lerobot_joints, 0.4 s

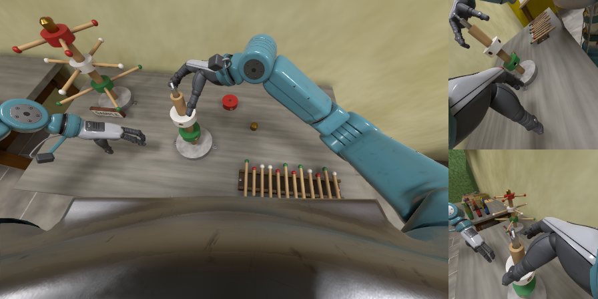R joints 57 15 -55 106 59 -59 56, 426 122 284, -36 65 -68, 87 50 2, 96, tips 15 -10 124, 21 104 125, 4 105 126. L joints 43 88 -63 115 112 -43 -63, 346 341 132, 0 0 -100, -35 94 0, 94, tips 15 8 124, 21 -101 125, 4 -102 126. Torso joints 326. Base. Head 0 65. Camera 122 1 599, 42 0 -91, 1 -100 0
{"right_j1.pos": 56.7, "right_j2.pos": 14.9, "right_j3.pos": -54.9, "right_j4.pos": 105.6, "right_j5.pos": 58.9, "right_j6.pos": -59.4, "right_j7.pos": 55.7, "right_grip.pos": 100, "right_thumb_x.pos": 15.4, "right_thumb_y.pos": -10.4, "right_thumb_z.pos": 123.6, "right_index_x.pos": 21.4, "right_index_y.pos": 103.7, "right_index_z.pos": 124.9, "right_middle_x.pos": 3.8, "right_middle_y.pos": 104.7, "right_middle_z.pos": 125.7, "left_j1.pos": 42.7, "left_j2.pos": 88.5, "left_j3.pos": -63.4, "left_j4.pos": 114.9, "left_j5.pos": 112.4, "left_j6.pos": -42.6, "left_j7.pos": -62.5, "left_grip.pos": 98, "left_thumb_x.pos": 15.1, "left_thumb_y.pos": 7.9, "left_thumb_z.pos": 124.3, "left_index_x.pos": 21.2, "left_index_y.pos": -101.4, "left_index_z.pos": 125.4, "left_middle_x.pos": 4.2, "left_middle_y.pos": -101.7, "left_middle_z.pos": 125.6, "t1.pos": 325.9, "forward.pos": 0.0, "left.pos": 0.0, "turn_left.pos": 0.0, "pan.pos": 0.4, "tilt.pos": 65.3}

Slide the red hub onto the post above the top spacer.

{"right_j1.pos": 57.3, "right_j2.pos": 20.1, "right_j3.pos": -51.3, "right_j4.pos": 108.3, "right_j5.pos": 59.0, "right_j6.pos": -61.5, "right_j7.pos": 58.8, "right_grip.pos": 100, "right_thumb_x.pos": 15.5, "right_thumb_y.pos": -10.2, "right_thumb_z.pos": 123.9, "right_index_x.pos": 21.3, "right_index_y.pos": 103.7, "right_index_z.pos": 125.0, "right_middle_x.pos": 4.5, "right_middle_y.pos": 105.0, "right_middle_z.pos": 125.5, "left_j1.pos": 42.7, "left_j2.pos": 88.5, "left_j3.pos": -63.4, "left_j4.pos": 114.9, "left_j5.pos": 112.4, "left_j6.pos": -42.6, "left_j7.pos": -62.5, "left_grip.pos": 98, "left_thumb_x.pos": 14.8, "left_thumb_y.pos": 8.0, "left_thumb_z.pos": 124.5, "left_index_x.pos": 21.2, "left_index_y.pos": -101.4, "left_index_z.pos": 125.5, "left_middle_x.pos": 4.2, "left_middle_y.pos": -101.3, "left_middle_z.pos": 125.5, "t1.pos": 325.9, "forward.pos": 0.0, "left.pos": 0.0, "turn_left.pos": 0.0, "pan.pos": 0.4, "tilt.pos": 65.3}
